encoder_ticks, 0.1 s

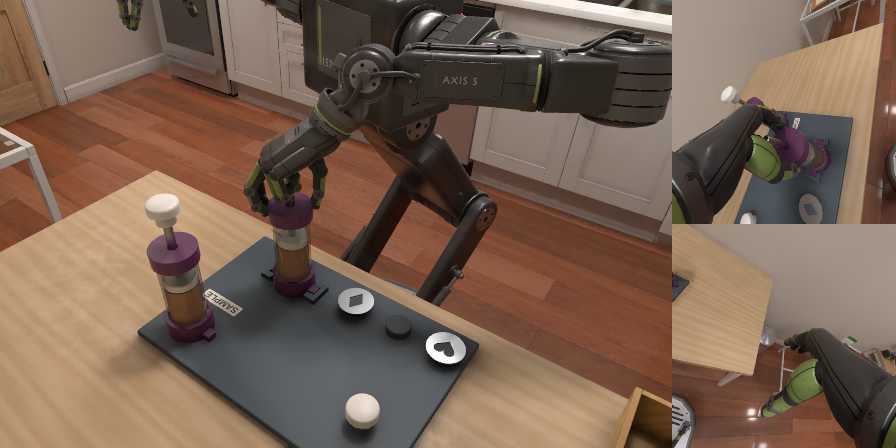R joints 122 60 -74 129 -85 100 -111, 356 -208 323, -1 0 -100, 100 0 -1, 96, tips 15 -12 123, 21 106 124, 4 106 125, -13 107 122, -28 104 102. L joints -30 103 39 133 89 -53 25, 384 248 172, 1 0 -100, -87 50 -1, 56, tips 17 -13 124, 23 -83 125, 7 -84 125, -10 -43 56, -22 -41 51. Torso joints 408. Base. Camera 711 787 615, -48 -63 -61, -80 60 0
3431,2731,1203,3514,1083,3190,784,96,15,-12,123,21,106,124,4,106,125,-13,107,122,-28,104,102,1707,3222,2489,3558,3059,1441,2334,56,17,-13,124,23,-83,125,7,-84,125,-10,-43,56,-22,-41,51,408,0,0,2048

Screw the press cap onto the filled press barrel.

3432,2730,1203,3514,1083,3191,785,96,15,-12,123,21,106,124,4,106,125,-13,107,122,-28,104,102,1661,3228,2505,3458,3311,1462,1887,41,16,-45,117,22,-69,124,6,-65,121,-10,-43,55,-21,-41,52,408,0,0,2048
